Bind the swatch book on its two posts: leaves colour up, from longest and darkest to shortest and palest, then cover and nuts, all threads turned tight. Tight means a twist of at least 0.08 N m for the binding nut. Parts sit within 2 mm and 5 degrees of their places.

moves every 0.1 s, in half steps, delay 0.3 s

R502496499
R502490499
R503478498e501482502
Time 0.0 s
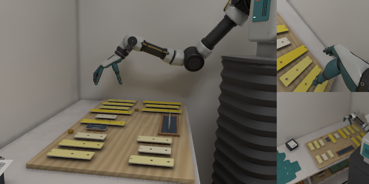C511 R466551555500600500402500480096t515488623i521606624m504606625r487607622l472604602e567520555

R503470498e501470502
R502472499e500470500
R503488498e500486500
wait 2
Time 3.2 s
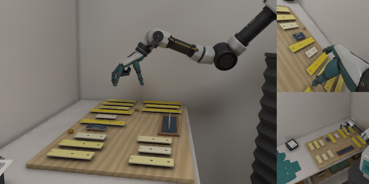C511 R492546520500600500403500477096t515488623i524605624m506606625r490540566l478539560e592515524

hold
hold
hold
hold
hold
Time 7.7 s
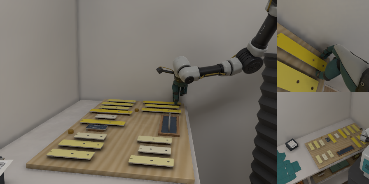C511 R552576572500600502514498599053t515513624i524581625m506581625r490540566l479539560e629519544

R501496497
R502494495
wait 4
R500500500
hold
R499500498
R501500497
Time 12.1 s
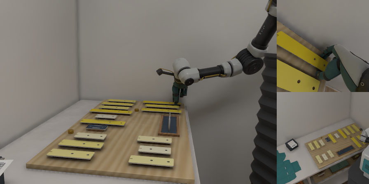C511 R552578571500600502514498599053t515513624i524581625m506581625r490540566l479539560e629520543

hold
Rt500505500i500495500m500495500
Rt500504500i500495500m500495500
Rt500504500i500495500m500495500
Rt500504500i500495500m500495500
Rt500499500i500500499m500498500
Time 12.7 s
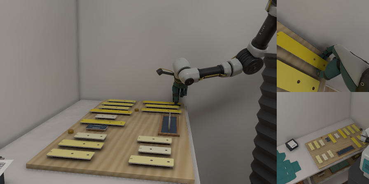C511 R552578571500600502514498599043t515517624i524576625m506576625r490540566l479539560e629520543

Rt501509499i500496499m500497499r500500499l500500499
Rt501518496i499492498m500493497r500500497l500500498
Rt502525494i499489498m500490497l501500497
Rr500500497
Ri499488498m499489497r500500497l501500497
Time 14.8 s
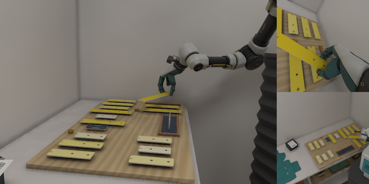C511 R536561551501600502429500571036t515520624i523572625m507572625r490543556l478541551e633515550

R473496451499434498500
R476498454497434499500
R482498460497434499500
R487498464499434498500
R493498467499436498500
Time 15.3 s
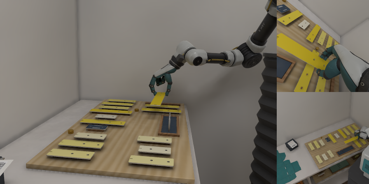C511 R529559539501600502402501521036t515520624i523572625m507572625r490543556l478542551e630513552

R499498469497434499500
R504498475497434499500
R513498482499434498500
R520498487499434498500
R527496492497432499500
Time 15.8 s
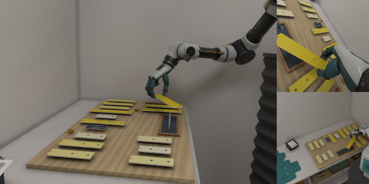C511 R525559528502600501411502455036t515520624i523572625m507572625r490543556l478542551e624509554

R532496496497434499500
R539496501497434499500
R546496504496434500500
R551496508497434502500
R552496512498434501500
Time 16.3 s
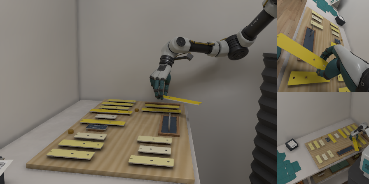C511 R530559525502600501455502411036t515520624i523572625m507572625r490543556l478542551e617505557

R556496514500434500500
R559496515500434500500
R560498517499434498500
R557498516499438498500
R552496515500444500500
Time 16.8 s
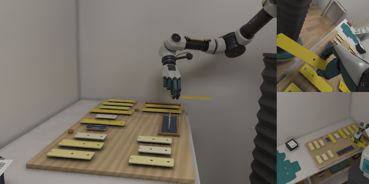C511 R544559528500600499516499401036t515520624i523572625m507572625r490543556l478542551e615502558

R542496513502456499500
R531498510501466497500t501523494
R521498504499478498500
R513498502500488500500
R507498501502494499500
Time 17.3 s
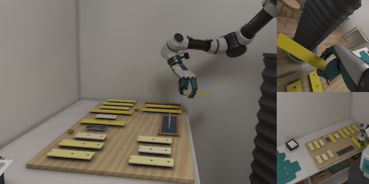C511 R558559532501600498565498424036t515520624i523572625m507572625r490543556l478542551e616502559

hold
hold
hold
B500500503
B500499512
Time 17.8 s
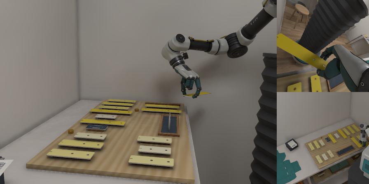C511 R561559533502600498573498432036t515520624i523572625m507572625r490543556l478542551e617503558

B501497526
B502496539
R497498499 B502495550
B502493559
B503492567
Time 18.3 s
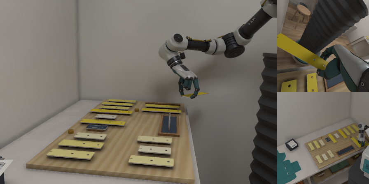C511 R558559530502600498576498435036t515520624i523572625m507572625r490543556l478542551e613503557

B503493571
B503493573
B503493573
B503493569
B503493563
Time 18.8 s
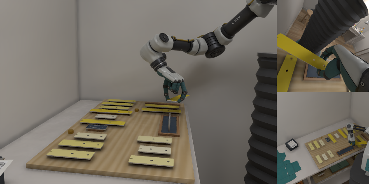C511 R540559510502600499589497454036t515520624i523572625m507572625r490543556l478542551e587503549

B502494557
B501495546
B501497533
B501498520
B501499508
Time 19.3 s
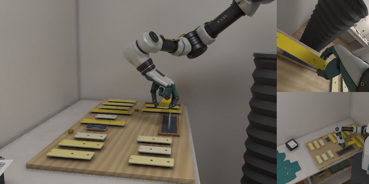C511 R526559481503600500598497480036t515520624i523572625m507572625r490543556l478542551e562503532

hold
hold
hold
hold
hold
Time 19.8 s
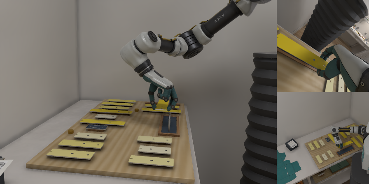C511 R524559475503600500599497485036t515520624i523572625m507572625r490543556l478542551e556503527

R521498497
R544498496
R559496495
R562496493
R553500493
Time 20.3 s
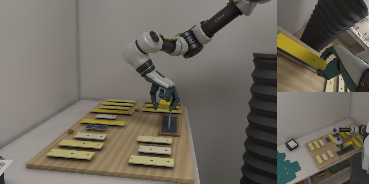C511 R527559475503600500599497485036t515520624i523572625m507572625r490543556l478542551e557503528

R538502495500498500500
R524502494
R511500496
R505500497
hold
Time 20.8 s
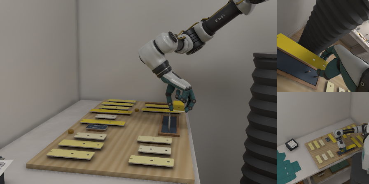C511 R540560474502600500599498486036t515520624i523572625m507572625r490543556l478542551e560499536

hold
hold
R482498496503500501500
R464502493504500500500
R460506490506500499500
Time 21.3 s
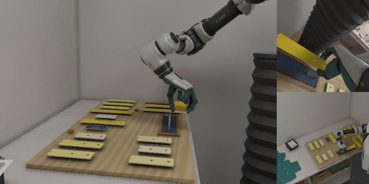C511 R541560473502600500599498486036t515520624i523572625m507572625r490543556l478542551e561500536

R467508491507500501500
R478508494
R489510497503498501500
R496510497
R501506497
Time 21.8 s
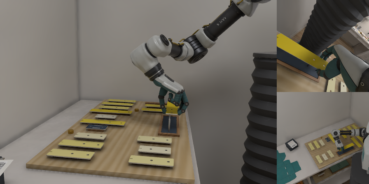C511 R533562472503600504599498485036t515520624i523572625m507572625r490543556l478542551e561508527

R502504499
R502502499
R502500499
hold
hold
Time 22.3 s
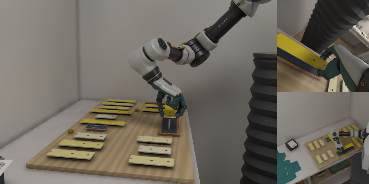C511 R532565472503600505599498486036t515520624i523572625m507572625r490543556l478542551e562511523

R502498499
R502500499
R502502499
R502504499
R501504497
R501502497
R502500499
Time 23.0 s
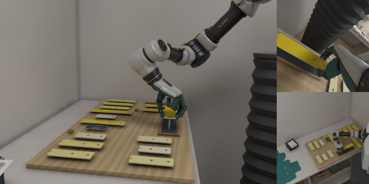C511 R532566472502600505599498486036t515520624i523572625m507572625r490543556l478542551e563512522

R502502499t503523494i500489497m499489496
R502502499
R502502499
R502504499
R502508499
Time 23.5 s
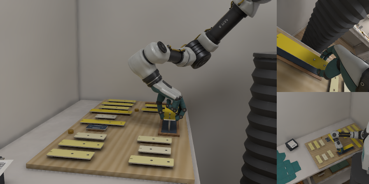C511 R532567472503600505599498486036t515520624i524572625m506572625r490543556l478542551e563513522

R502508499
R502506499
R502506499
R502508499
R501508497
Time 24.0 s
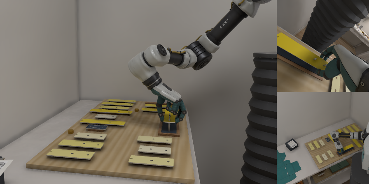C511 R532570472502600505599498486036t516520624i524572625m506572625r490543556l478542551e564514520

R501508497
R500506500
R502506499
R502508499
R502508499
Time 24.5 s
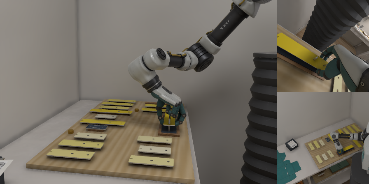C511 R532572472503600505599498486036t516520624i524572625m506572625r490543556l478542551e565516519

R502506499
R501506497
R501504497
R502502499
hold
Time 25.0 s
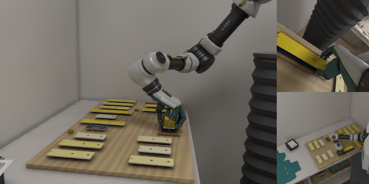C511 R532575472502600505599498486036t516520624i524572625m506572625r490543556l478542551e566517517

hold
R502496499
Rt500512498i499494499m500495499
Rt500499500i500499500m500499500
Rt500498500i500502500m500502500
Rt500496500i500504500m500504500
Rt500496500i500506500m500506500r500499502l500499501
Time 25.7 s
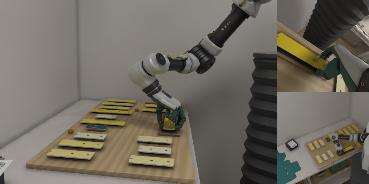C511 R532576472502600505599498486037t516520624i524572625m506572625r490543556l478542551e567518517

Rm500505500r500497503l501497503
Rt500499500r500498506l501498505
Rr500499504
R502484499
R502460499i499500500r500500502l500501503
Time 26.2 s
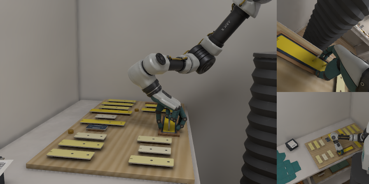C511 R532576472502600505599498486048t515514625i524578625m506578625r490542558l478540552e567518517

R496438505500504500500l500500504
R487424514500512500500r500500502
R469434531500528500500r500500502
R442464553498546501500r500500502
R428488568497558502500r500500502
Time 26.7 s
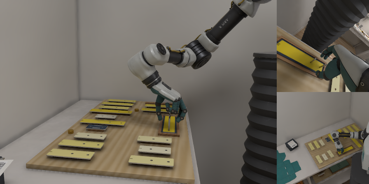C511 R531566473502600505599499484049t515515624i524578625m506579625r490541563l479539559e564513521

R422496573497562504500
R422498573497562504500
R425496574497562504500
R427496575497562504500
R433498577499564503500
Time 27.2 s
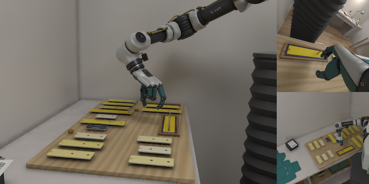C511 R514560489502600503580500440049t515515624i523578625m506579625r490541566l479539560e552484539

R437502579499566503500
R444508577498564501500
R455516571498560501500
R467524560498554501500
R476524548498544501500
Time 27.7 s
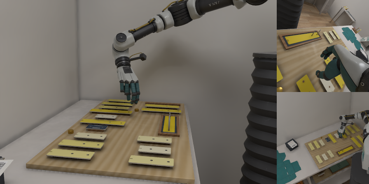C511 R494561511501600500532500405049t515515624i523578625m506579625r490541566l479539560e548469542

R485520534498532501500
R492514523501522502500
R497506511501512502500
R502500503501506502500
hold
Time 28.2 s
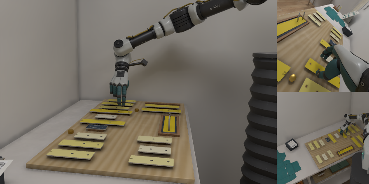C511 R485568525500600497490497401049t515515624i523578625m506579625r490541566l479539560e551476542

hold
hold
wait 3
R505492497
hold
R505494497
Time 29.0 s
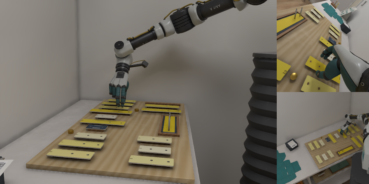C511 R485569526499600498486498401049t515515624i523578625m506579625r490541566l479539560e551476542

hold
hold
R502512495
R501530493
R503534494
R504524495
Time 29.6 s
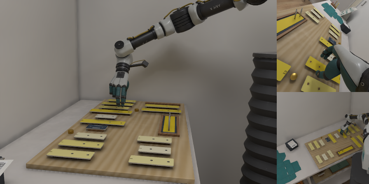C511 R485568526499600498486498401049t515515624i523578625m506579625r490541566l479539560e551476543

R504516495
R504508495
R505502497
R505500497
hold
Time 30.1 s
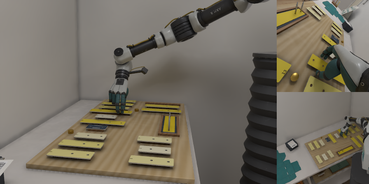C511 R485577525499600498486498401049t515515624i523578625m506579625r490541566l479539560e552487537

hold
R503494498
hold
Rt500505500i500495500m500495500
hold
Rt500505500
Rt500505500i500496500m500496500
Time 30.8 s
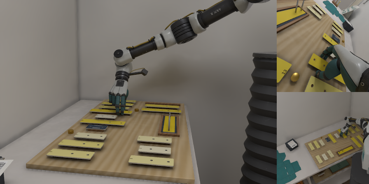C511 R485578525499600498486498401049t515515624i523578625m506579625r490541566l479539560e552488536

Rt499500500i500496500m500495500
Rt500503499i500499500m500499500
Rt501513497i500496499m500496498r500500498l500500498
Rt502523495i499493499m500493498r500500497l501500497
Rt502524495i499490498m500490497
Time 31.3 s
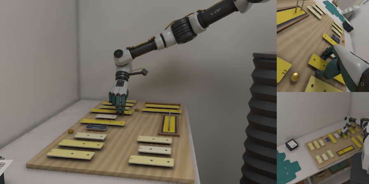C511 R485578525499600498486498401039t515518625i524572625m506572625r490541566l479539560e552488536

Ri499488498m500489497r500500497l501501497
R504490495i499487497m500487496r500500497
R501472493l500500498
R496452484500502500500t501522494m499488496r500500497l500500498
R486442455501506497500
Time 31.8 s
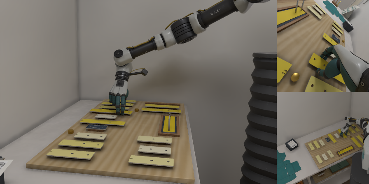C511 R485578525499600498486498401036t516522624i524573625m506573625r490540562l479540556e552488536

R477442426501510497500r500501497l500501498
R473446410500514500500
R475454406501516502500
R480464403501520502500t502523494m500489497r499501498l500501498
R485472400500524500500
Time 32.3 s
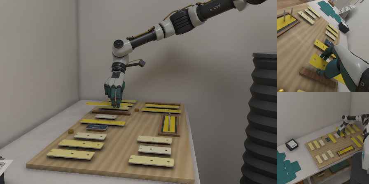C511 R480566514501600498480498402036t515521624i524572625m506572625r490541558l479540553e551478541

R495482404500526500500
R504488408500526500500
R511494418501528502500
R517496424499530503500
R525496426498532501500
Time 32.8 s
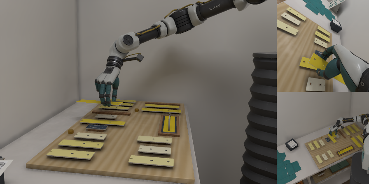C511 R476559488500600499461500408036t515521624i524572625m506573625r490542556l478542551e550477541

R531496428500536500500
R537498427501540502500
R541498426501542502500
R549498424499548503500
R556496423499552503500
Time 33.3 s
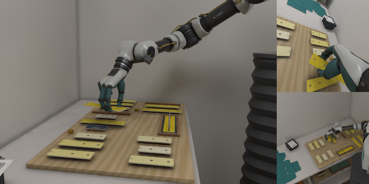C511 R482559467500600499435499424036t515521624i524572625m506573625r490542556l478542551e557494538

R554496429501550502500
R548496439501544502500
R538498453500536500500
R529498466502526499500
R518498479502514499500
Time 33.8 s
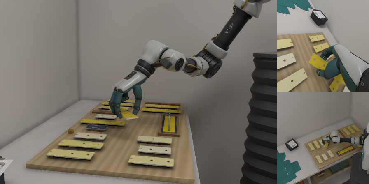C511 R494559449498600499410498456036t515521624i524572625m506573625r490542556l478542551e574522516

R510498490500508500500
R504498495
hold
R502498499
hold
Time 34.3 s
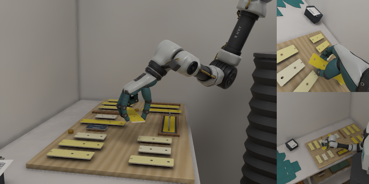C511 R500559441498600499403498477036t515521624i524572625m506573625r490542556l478542551e584530498

hold
hold
R500498500
R498500501
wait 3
B500502497
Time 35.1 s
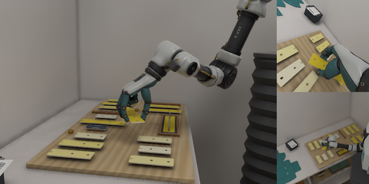C511 R500559441498600499403498477036t515521624i524572625m506573625r490542556l478542551e584531498

B499507486
B498515469
R508494498501500502500t503523494r500501500 B498523454
B498530442
B498533436
B498533435
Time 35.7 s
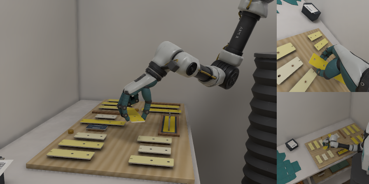C511 R501560446499600499402499482036t515521624i524572625m506573625r490542556l478542551e588531499

B498531437
B498526447
B498521458
B499513474
B499505490
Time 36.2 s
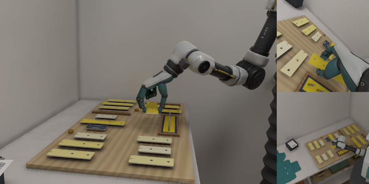C511 R516559467498600500400498505036t516521624i524572625m506572625r490543556l478542551e612531499

hold
hold
hold
hold
hold
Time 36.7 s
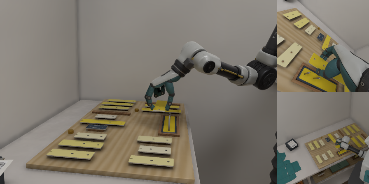C511 R522559475498600500401498514036t516521624i524572625m506572625r490543556l478542551e621530499

R503498494
hold
R501500497
R501500497
R501500497
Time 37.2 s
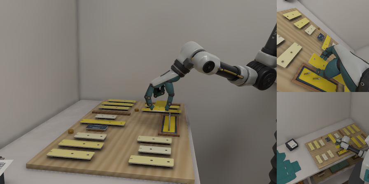C511 R522559475498600500401498514036t516521624i524572625m506572625r490543556l478542551e621531498

hold
hold
R522500502503500501500
R540504505504500500500
R543506508504500500500t501523494
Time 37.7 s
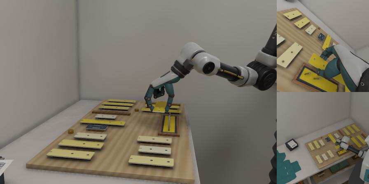C511 R522560474498600500401498514036t516521624i524572625m506572625r490543556l478542551e621531497

R538506506504500500500
R527508503
R513510499
R504510500
R502510499
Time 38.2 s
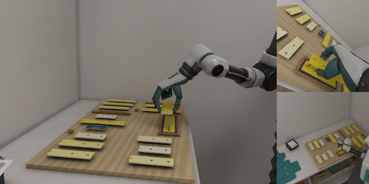C511 R530561476498600503401497514036t516521624i524572625m506572625r490543556l478542551e629532499

hold
R501502497
hold
hold
hold
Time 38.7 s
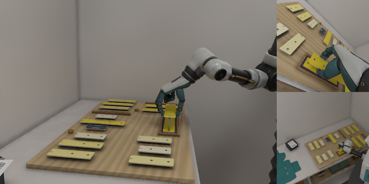C511 R532564476498600504401498514036t516521624i524572625m506572625r490543556l478542551e631532499

hold
R500500500
R500502500502500499500
R502504499
R501504497
R501504497
R501502497
